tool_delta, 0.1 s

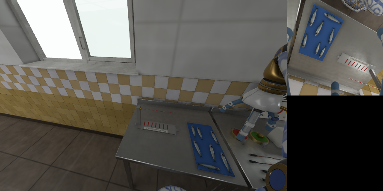R 387 294 255, 0 100 0, -97 0 25, 142, tips 0 -82 147, 71 41 147, -71 41 147. Base. Camera 1578, 0 54 84, 100 0 0

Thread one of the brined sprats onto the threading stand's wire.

R501501500500500500500 B514498521
